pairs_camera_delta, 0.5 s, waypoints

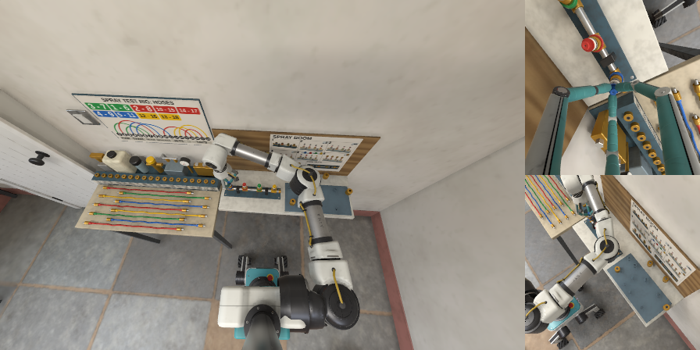R -179 38 966, 1 36 93, -90 42 -15, 9, tips 0 -9 199, 9 6 199, -10 6 199. Base. Camera 981, 0 -47 -88

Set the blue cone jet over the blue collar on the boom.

position x=+0 y=+4 z=+7 grip=-9 thumb thumb_x=+0 thumb_y=+4 thumb_z=-1 index index_x=-5 index_y=-5 index_z=-2 middle middle_x=+6 middle_y=-3 middle_z=-2 | base forward=+0 left=-1 turn_left=+0.0
